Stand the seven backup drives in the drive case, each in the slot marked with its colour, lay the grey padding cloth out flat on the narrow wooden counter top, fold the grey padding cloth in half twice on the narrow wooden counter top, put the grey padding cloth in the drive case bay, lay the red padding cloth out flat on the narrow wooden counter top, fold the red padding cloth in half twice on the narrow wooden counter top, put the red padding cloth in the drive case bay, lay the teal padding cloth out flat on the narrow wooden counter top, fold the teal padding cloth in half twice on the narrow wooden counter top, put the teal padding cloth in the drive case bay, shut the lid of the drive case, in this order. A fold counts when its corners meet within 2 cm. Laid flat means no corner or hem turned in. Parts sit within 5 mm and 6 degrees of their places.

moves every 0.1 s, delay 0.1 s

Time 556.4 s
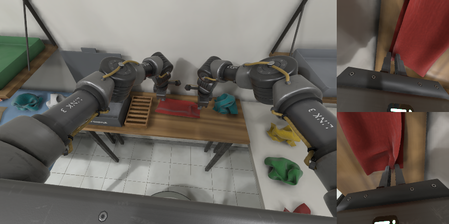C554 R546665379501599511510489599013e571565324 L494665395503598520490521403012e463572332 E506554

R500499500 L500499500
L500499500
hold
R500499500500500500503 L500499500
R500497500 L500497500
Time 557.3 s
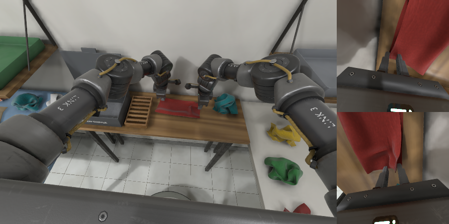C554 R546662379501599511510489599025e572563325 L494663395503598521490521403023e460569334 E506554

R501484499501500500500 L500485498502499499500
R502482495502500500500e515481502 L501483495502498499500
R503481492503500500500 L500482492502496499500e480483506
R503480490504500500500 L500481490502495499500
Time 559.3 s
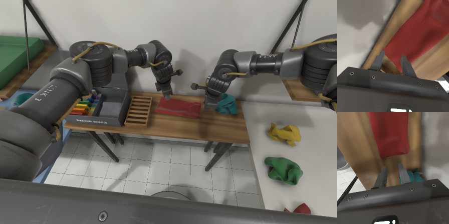C554 R549647365498598522511478597031e594550322 L500650388508597522531518407051e449562337 E506554

R502497484502500502500 L510500495497485493505
R502497483502500502500 L510500495496485493500
R502497483502500502504 L510500496496484493505
R502498483502500502500e513497495 L510500496496484493500
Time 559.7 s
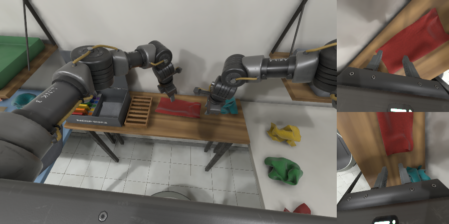C554 R550646359496597525511475596031e601549320 L504650386514597519552509415061e449565337 E506554

R502498483502500502505 L510501496497485494504
R501498483503500502500 L509503497498484495500
R501499483503501502500 L508505498498484496504
R501500484503501502500 L507507499499483497500
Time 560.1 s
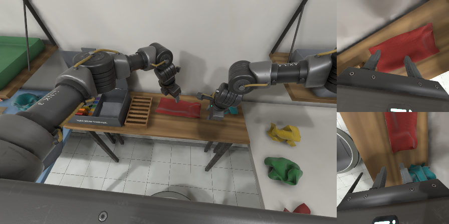C554 R550646352493595529512472595036e606549317 L508651385517597519571501429069e449568336 E506554

R501500484503500502503 L507509500500483499504
R501501484503500502500 L507510500500483500500
R500501484503500502500 L507509500500483500504
R500501484 L506510500500483500500
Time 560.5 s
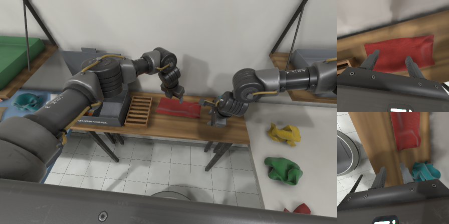C554 R551646345490594533514468594039e611551315 L511655385514597522586499448077e453572335 E506554

R500500483503500501504 L506510500500483500503
R500500484503501501500e505502498 L506510500500484500500
R500501484503501502500e505503497 L505510500500484500500
R500500486e504501499 L505510500501487500500
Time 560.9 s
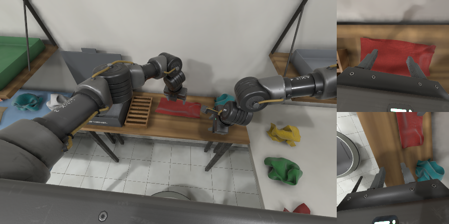C554 R551646338489592538515464592043e614553313 L513660385508597524596499473080e463576331 E506554

R501501487501500501500e503503499 L503511500501491500500e513504496
R500500490e501501499 L501510500500495500500e511502496
R500501490501500500503 L500509501
R500501491 L500510499
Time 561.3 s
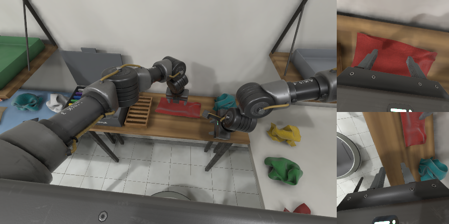C554 R551646334488591539516463592043e614553313 L514663385505597525598499482080e466576330 E506554

R499500492500500500500 L500509500
R499500495 L500507500
R500500496 L500504500
L500502500
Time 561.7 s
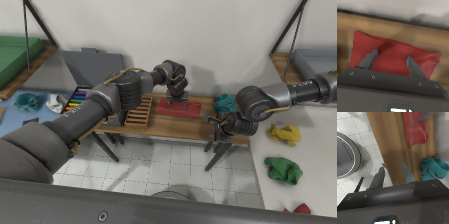C554 R551646331488591539516463591046e614553313 L514667385505597525598499481080e468578329 E506554

hold
hold
hold
L500501499500501500500
L501501497500503500500
